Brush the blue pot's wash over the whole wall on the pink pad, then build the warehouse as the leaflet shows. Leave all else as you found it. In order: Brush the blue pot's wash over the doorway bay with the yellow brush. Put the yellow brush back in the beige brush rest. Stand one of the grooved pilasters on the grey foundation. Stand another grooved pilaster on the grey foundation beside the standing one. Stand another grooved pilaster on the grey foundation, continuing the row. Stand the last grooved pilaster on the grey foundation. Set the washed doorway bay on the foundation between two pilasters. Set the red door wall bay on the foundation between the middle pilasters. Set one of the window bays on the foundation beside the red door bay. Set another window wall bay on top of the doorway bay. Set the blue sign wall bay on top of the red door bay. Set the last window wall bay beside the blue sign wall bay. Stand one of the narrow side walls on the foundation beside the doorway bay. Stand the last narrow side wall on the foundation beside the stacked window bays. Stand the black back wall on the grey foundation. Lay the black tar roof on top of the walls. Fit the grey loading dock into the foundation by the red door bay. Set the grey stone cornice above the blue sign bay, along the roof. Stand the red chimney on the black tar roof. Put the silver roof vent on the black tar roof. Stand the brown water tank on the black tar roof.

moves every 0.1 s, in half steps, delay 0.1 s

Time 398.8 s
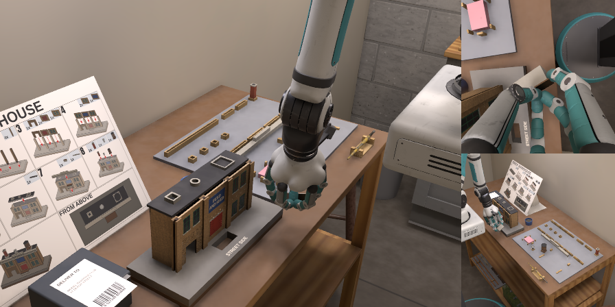C530 R531648468504595530486531406000t500497643i533488653m506506645r494506645l467489654e552489452

R486500472480536517500
R483500473481536516500
R481498471479536515500
R480498473479536515500
R482498474481536516500
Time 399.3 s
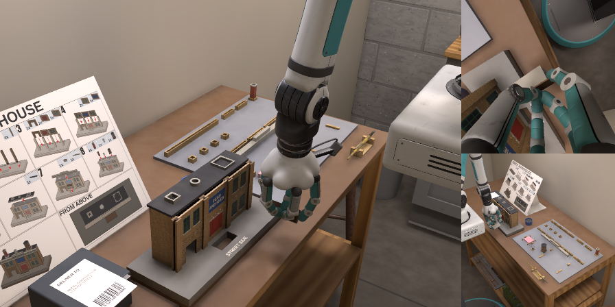C530 R525648460497599512451509413000t500497643i533488653m506506645r494506645l467489654e553488455

R480498473481536516500
R480496473481536516500
R479496475481536516500
R481496476483536517500
R479496477483536517500
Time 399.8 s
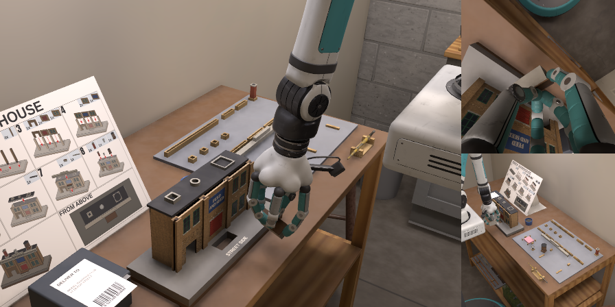C530 R518648452483599498425486436000t500497643i533488653m506506645r494506645l467489654e554487455

R481496479484536518500
R483496480484538518500
R483496483485538517500
R482498484485538517500
R484498488485538517500
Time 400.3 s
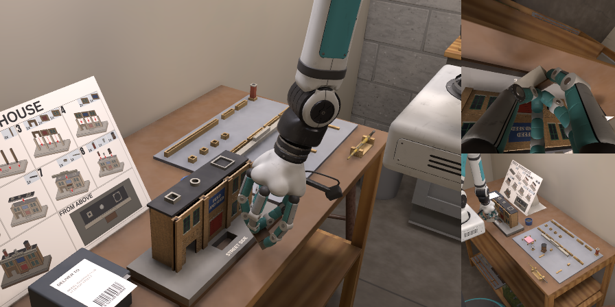C530 R512647447466594494411466470000t500497643i533488653m506506645r494506645l467488654e553488453

R485498489488538516500
R488500493490538517500
R490504497491538518500
R490504503496538519500
R491506506497540520500
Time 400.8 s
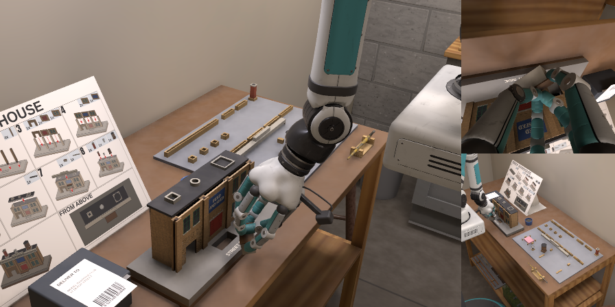C530 R507648446450587501414450506000t500497643i533488653m506506645r494506645l467488654e549492447

R492506511499538522500
R490508517502538521500
R489510522503536522500
R488510523505534524500
R489510525506532522500
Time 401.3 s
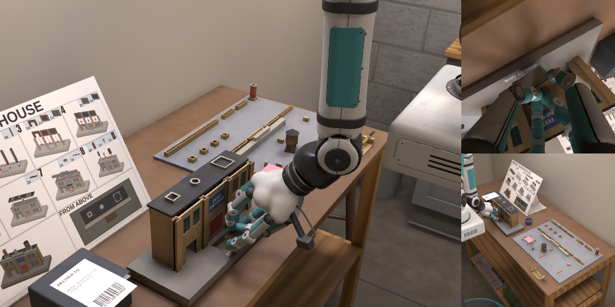C530 R503650451437574523433433532000t500497643i533488653m506506645r494506645l467488654e543502437

R489510525507528520500
R492508521507522518500
R494506515506516512500
R497502508502508507500
R500500503
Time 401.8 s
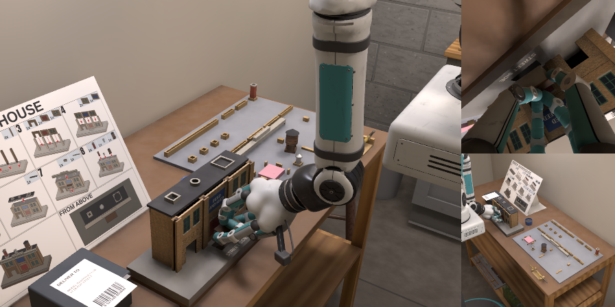C530 R501652456434564538449424540000t500497643i533488653m506506645r494506645l467488654e539510431

R503498502500500500500
hold
hold
R500502500
R500504500
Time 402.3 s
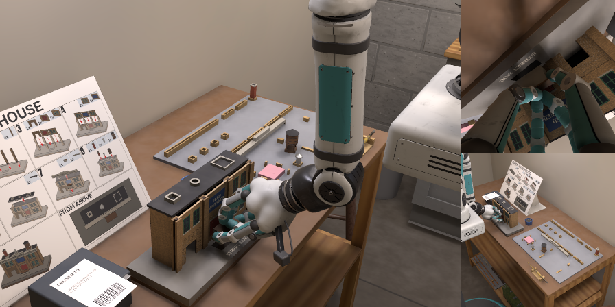C530 R501652456434564538449424540000t500497643i533488653m506506645r494506645l467488654e538510431

R502504501
R502502501
R502504501
R503504500
R507502500
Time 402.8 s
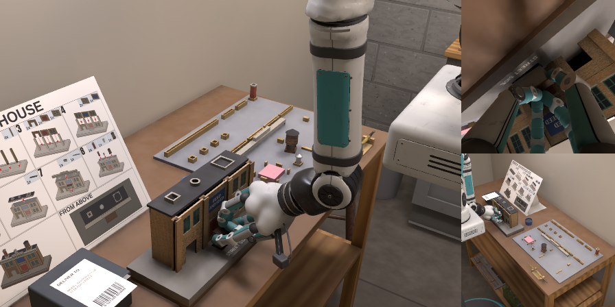C530 R500654456434564538449424539000t500497643i533488653m506506645r494506645l467488654e538512430

R512500501
R508500503498500496500
R500502503498500489500
R498502503498500486500
R498500503498500486500
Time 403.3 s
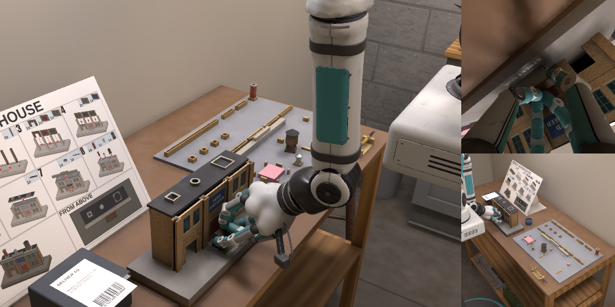C530 R501655456438569537444428540000t500497643i534489653m506506645r494506645l467489653e538510432

R498500503496500485500
R496502502496500485500
R496504502498500489500
R496506502
hold
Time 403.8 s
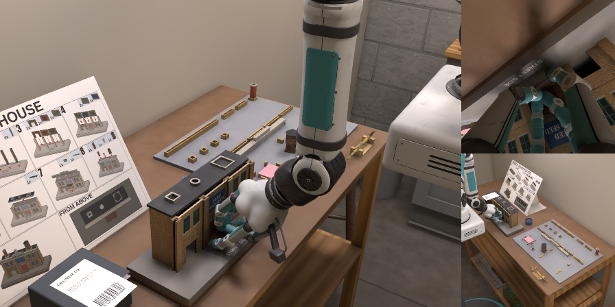C530 R500656456445576536437435542000t500497643i534488654m506506645r494506645l468489653e539507436

R500500500
hold
hold
Ri501499500l499499500
Ri507498499l493498499
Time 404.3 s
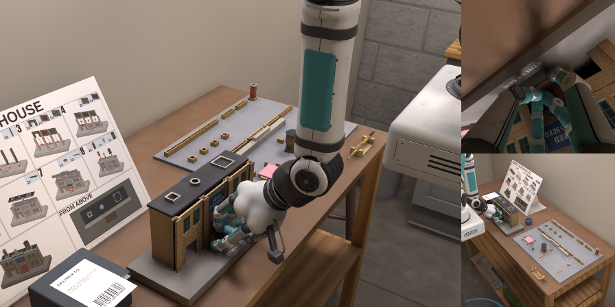C530 R499656456445576536437435542000t500497643i534488654m506506645r494506645l467488653e539507436

Ri507498499l493498499
Ri507499498l492499499
Ri506499498l493498498
Ri505499498l493498498
Ri504499498l494498498
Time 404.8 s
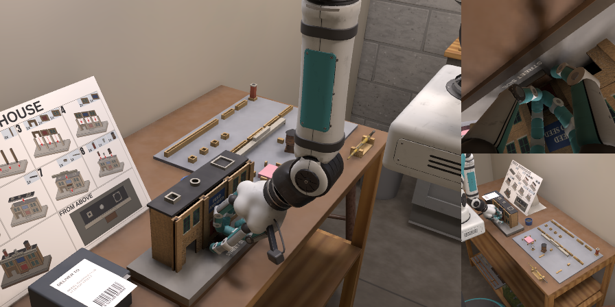C530 R499656456445576536437435542000t500497643i543486651m506506645r494506645l457486651e539507436

Ri502499498l497499498
Ri501500498l499500498
Ri499500498l501500498
Ri498501497l502501498
Rl502501498
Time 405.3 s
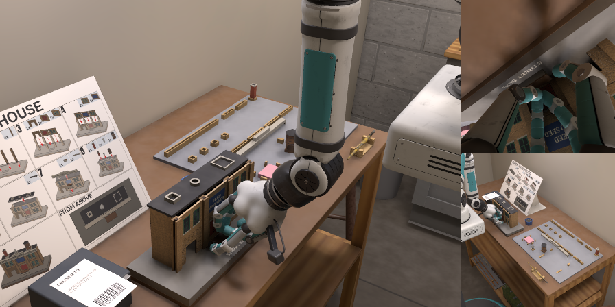C530 R499656456445576536437435542000t500497643i544486648m506506645r494506645l456485648e539507436

R504496501
R511486495
R520472490
R529456481
R535448479
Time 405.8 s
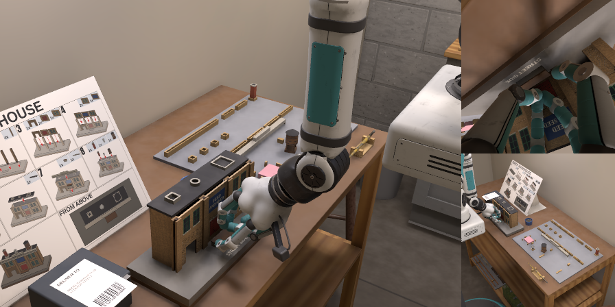C530 R503651454445576536437435542000t500497643i543486646m506506645r494506645l457486647e544502434

R533456482
R524470488
R512484494
hold
hold
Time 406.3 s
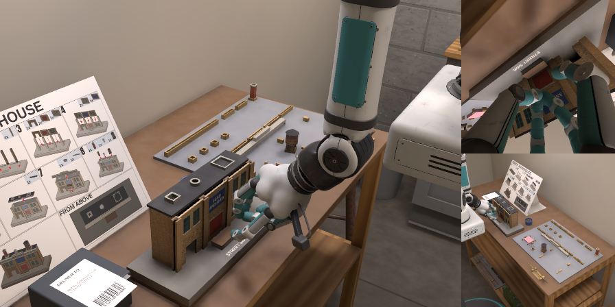C530 R508644451445576536437435542000t500498643i543486646m506506645r494506645l457486647e551495433

hold
hold
R502478501
R502458501
R503450502
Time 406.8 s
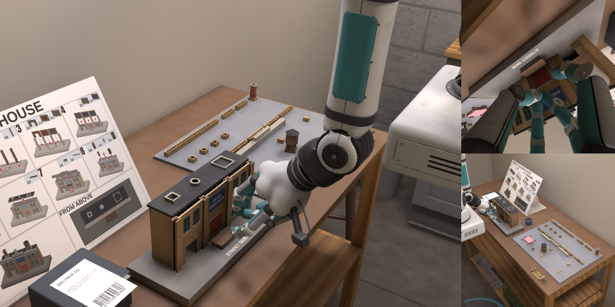C530 R508640451445576536437435542000t500498643i543486646m506506645r494506645l457486647e554491434

R503456502
R502474501
hold
hold
hold
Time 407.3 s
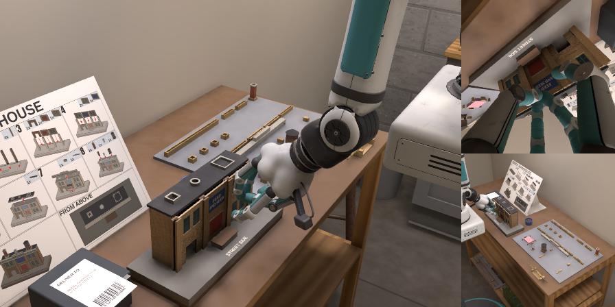C530 R508634451445576536437435542000t500498643i543486646m506506645r494506645l457486647e560487437

hold
Rt500506495i504498501m495495496r505495496l496499501
Rt500482507i518494503m507513505r492513505l484495502
Rt500449512i543486499m525538510r475537510l460487500
Rt500426508i554482490m537554507r460558505l441481487
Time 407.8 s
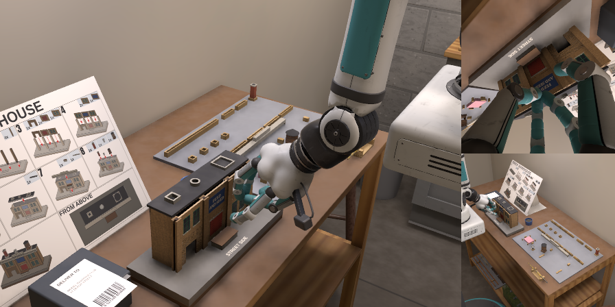C530 R508634451445576536437435542026t500480650i560481650m513518650r487517650l441481650e560487437

Rt500437500i546485485m537552499r464551500l447483481
Rt500456491i532490483m526536492r474536492
Rt500479493m514519492l486495489
Ri509497493
Ri504499496m503504498l497499497
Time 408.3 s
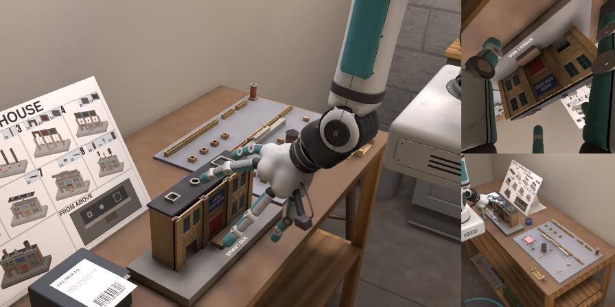C530 R508634451445576536437435542158t500410647i611464631m551571647r448571648l389464631e560487437

Ri502499498
Rt500501500
R497490508498504503500t500509500m498496500r502498500
R489478519495508506500t500513500m495493500r504495500
R484472528488514509500t500512500m494491500r505492500
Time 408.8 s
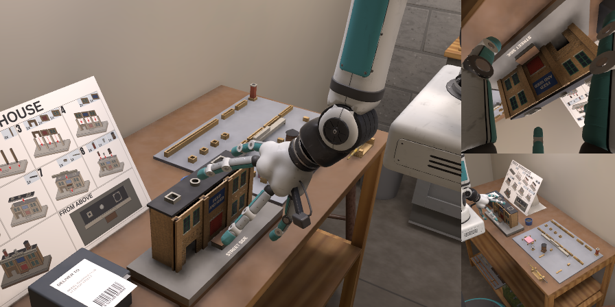C530 R506632452445575536440434545153t500417647i612464630m550569647r450570647l389464631e561485439

R486472532480522510500t500509500m494492500r506492500
R486474532476526509500t500506500m494492500r506492499
R489476532476526509500t500505500m494491500r506492499
R491478533476526509500t500504500m493491500r506492500
R494482535476528509500t500505500m493491500r506491500
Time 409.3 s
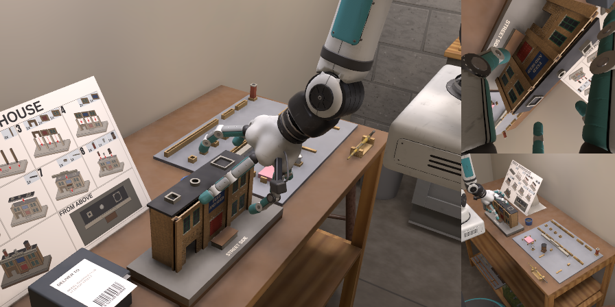C530 R503626461446578532458442570125t500428647i612464630m541556647r459557646l389464631e567480449

R496484536474528508500t500506500m493491500r506491500
R498486536475528507500t500507500m493491500r507491500
R501488536475528507500t500508500m493491500r507491500
R503490537475528507500t500508500m493490500r507490500
R504492538476530505500t500508500m493490500r507490500
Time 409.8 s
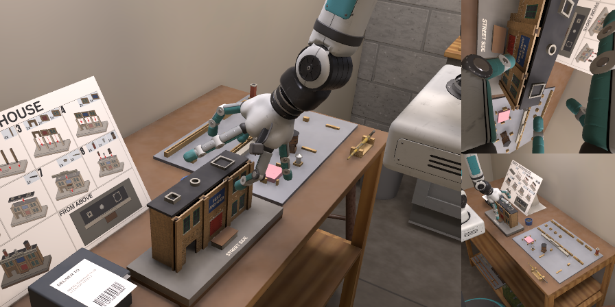C530 R502622470448581528484459590096t500439647i612464630m531543647r468544647l389464631e571477456

R504492538476530505500t500508500m493490500r507490500
R504494538478530503500t500509500m493490500r507490500
R506496539478530503500t500510500m493490500r507490500
R509498539478530503500t500510500m493490500r507490500
R510498540479530502500t500511500m493490500r507490500
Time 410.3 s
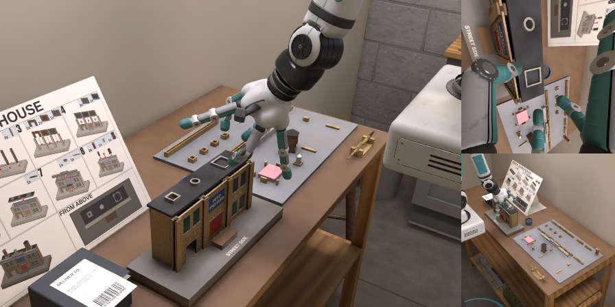C530 R503622481453585523512480597063t500453647i612464630m521528647r478530647l389464631e575475462

R510500540479532502500t500511500m493490500r507490500
R510502540479532502500t500511500m493490500r507490500
R512502541478532499500t500511500m496495500r504495500
R512504541478532499500t500511500m497496499r504495499
R512504541480532500500t500512500
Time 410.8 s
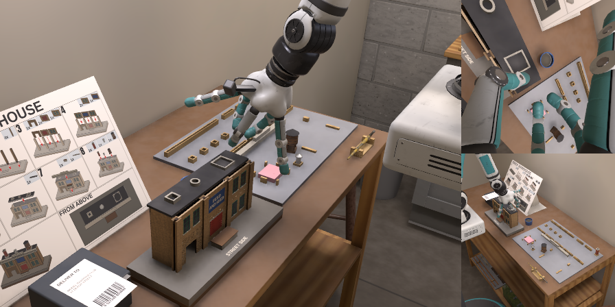C530 R506622491459589519541500591034t500470647i612464630m513518647r487519647l389464631e576475468

R514506542481532499500t500504499m499498499r501498499
R515506543481532499500t500507497i499500500m495493497r505493497l500499500
R515508543481532499500t500502500i501500499m500499500r500499500l499499498
R515510543481532496500t500503501
R517512545481534496500t500502501m502503501
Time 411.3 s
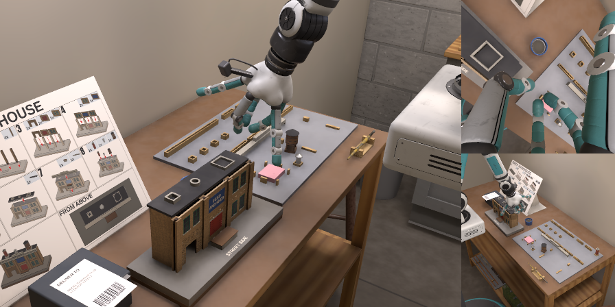C530 R509624503466593513567514573022t500478646i610464632m511514646r489515646l389463630e575477474

R517510545484534495500t500505497i502499498m498497498r503497498l500500501
R517510545485534494500t500501500i503499497m500501500r500501500l499500500
R517512545484534491500
R516514546484534491500
R516516549486534492500r499501501
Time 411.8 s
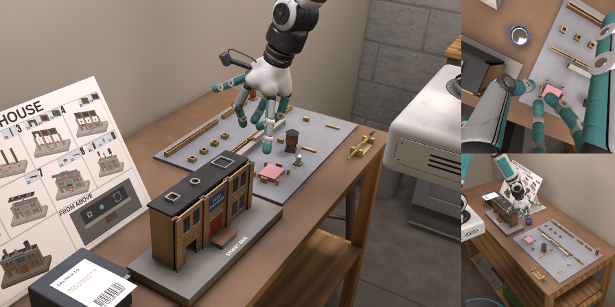C530 R513628515476597508588519545023t500480646i611464631m511515646r489515646l387463629e572480482

R516516549486534492500
R516516549487534491500
R515516551487536491500
R514518552490536490500
R514522552491534488500
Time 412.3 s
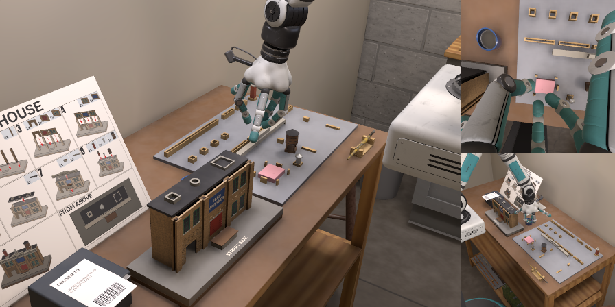C530 R516633528486599502598514511023t500480647i611464631m511516646r488516646l387463629e568485492

R513524554491534488500
R513524557491534488500
R512526558492534487500
R511530560495536486500
R511534563496536485500
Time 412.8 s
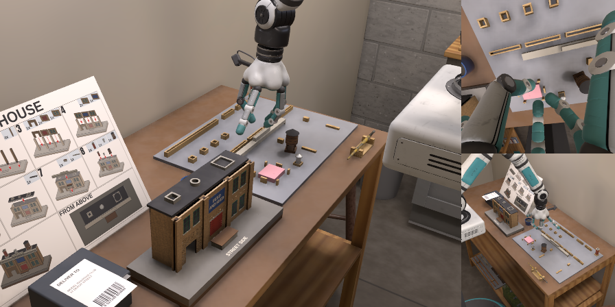C530 R520641544497600496597502477023t500480647i611464631m511516646r488516646l387463629e563495504

R512538565498534486500
R509542569501532486500
R508546573502530487500
R508546568502524491500
R508538553501516498500
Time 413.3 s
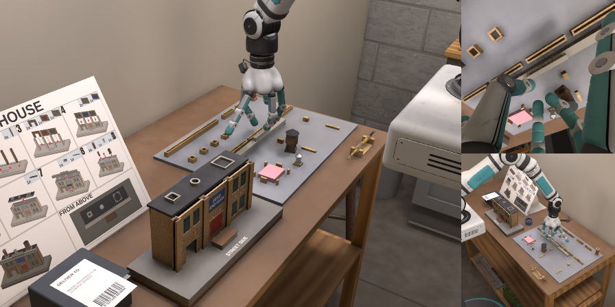C530 R522653563509599494586490450023t500480647i611464631m511516646r488516646l387463629e559512517

R506522532
R505508514
hold
hold
hold
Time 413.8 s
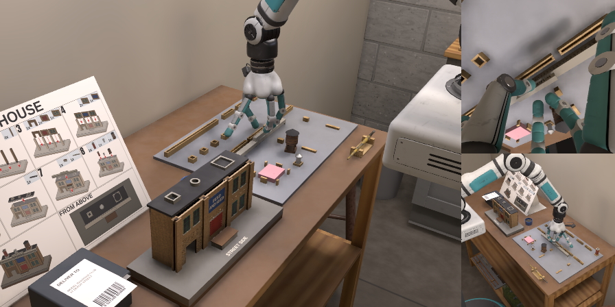C530 R523657567508600494585490448023t500480647i611464631m511516646r488516646l387463629e559516520

hold
R501498498
R500498497
hold
hold
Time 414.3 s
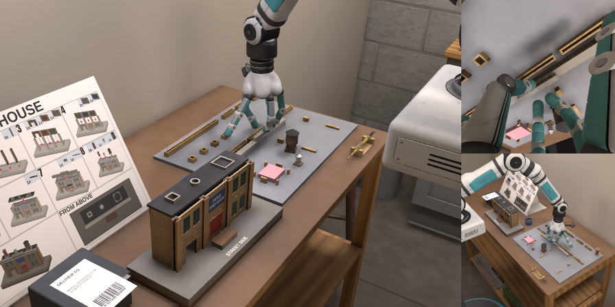C530 R523656567508600495585490448023t500480647i611464631m511516646r488516646l387463629e559515520

hold
R501506498t500503500i502499498m499498500r502497500
R500516497502500501500t500505500m498497500r503496500
R500518497t500505500
R501516498t500505500m498496500r503496500
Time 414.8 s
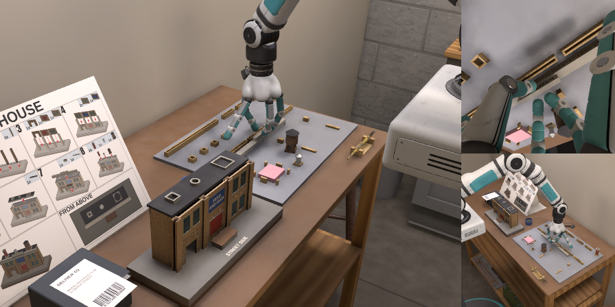C530 R522659567508600495585491448016t500484647i612463630m510514646r490513647l387463629e558517520

Rt500505500i501500499m498496500r503496500
Rt500505500m497497500r503496500
R501498498502500501500t500505500m497496500r503495500
Rt500500499m498498500r500499499
Rt500506496i500500499m497495497r504494496l501500501
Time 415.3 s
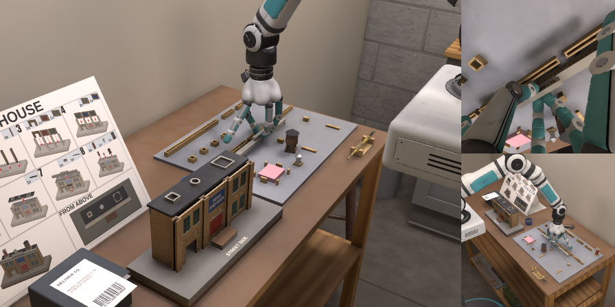C530 R522661567507600496585492448009t500488648i611464631m508511648r493510648l387463629e558518521

R503498500t500513492i498501502m494491493r507489492l504501503
R503488500t500518489i495502504m492488491r510487490l507502506
R503476500i494502505m492488491l506502505
R501472498i494502505r509486490l506502505
R501474498i494502505l506502505
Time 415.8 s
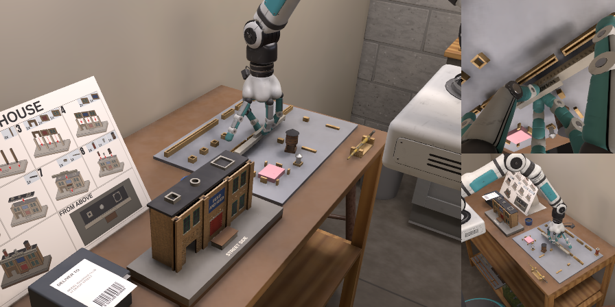C530 R522657567507600496585492448006t500490646i605466636m507510646r494510647l394465635e559515520

R501484498l506502505
Rl506502504
hold
hold
R499486477500498500500m492487491r508485490l503501502
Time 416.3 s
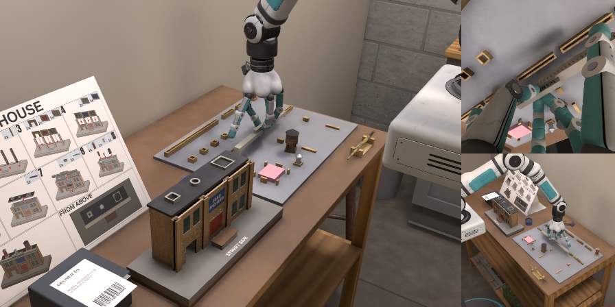C530 R522655567507600496585492448006t500490646i600468640m507510646r494510647l402468641e559514519

R496472455500494500500l504502503
R495462436501482498500
R493460428501470498500l502501501
R493462428500464500500l499500499
R492464432500462500500
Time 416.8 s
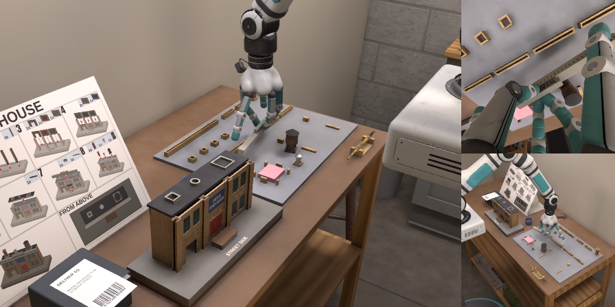C530 R520646551508600498594492466006t500490646i600468640m507510646r494510647l406470643e559502508

R495468436498460499500m492486490l501500500
R495470439498462499500
R494472444500462500500t500515491l503501502
R493472445500462500500l503501502
R495474446498462499500
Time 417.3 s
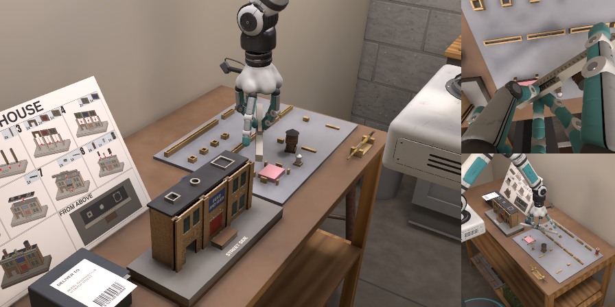C530 R518639534509600502600491502006t500490646i600468640m507510646r494510647l407470644e560493497

R495476449498462499500l501500500
R495476452500462500500
R495476452500462500500
R494478454500462500500l501501500
R496480455500462500500
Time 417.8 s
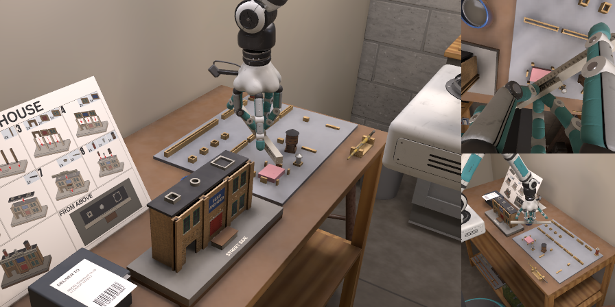C530 R516632521508600505592490538006t500490646i600468640m507510646r494510647l409470644e562487487

R496480455500462500500l502501501
R496480458500462500500
R496480458498462499500
R496480458498462499500
R496482458500462500500
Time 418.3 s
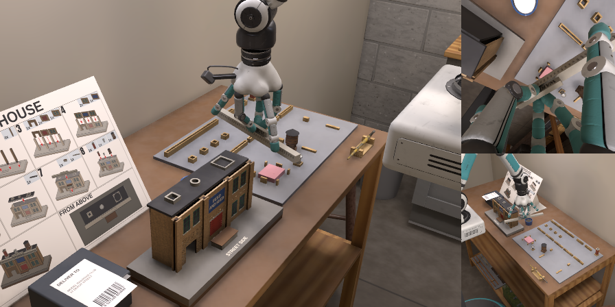C530 R514627509506599508572490568006t500490646i600468640m507510646r494510647l411471645e565483479

R497482460500462500500
R497482460500462500500
R497484460500462500500
R496484462500462500500m493485490r508484490
R496486462501462498500
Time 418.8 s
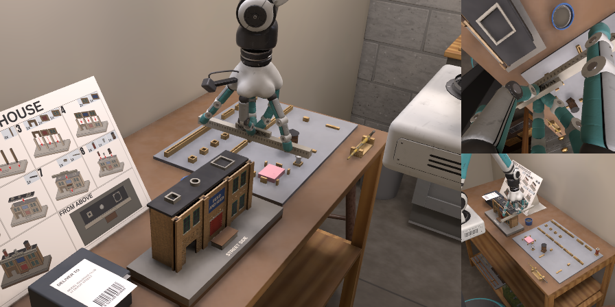C530 R512623498503599511543489590006t500490646i600468640m507510646r494510647l411471645e568479472

R496486462500462500500
R496484462498462499500
R496486462498462499500
R496488462500462500500
R494488464500462500500
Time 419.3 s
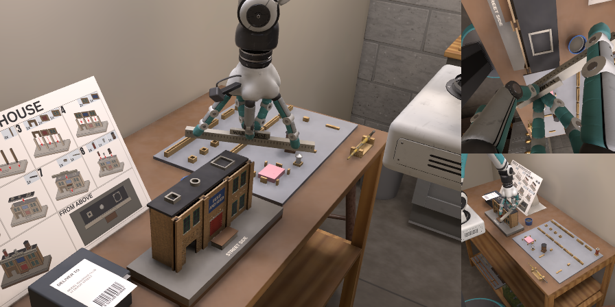C530 R510620487500599512507488599006t500490646i600468640m507510646r494509647l411471645e571477467

R494488464500462500500
R494490464500462500500
R493490465500462500500
R493492465500462500500t500515491r507484489
R493492465500462500500
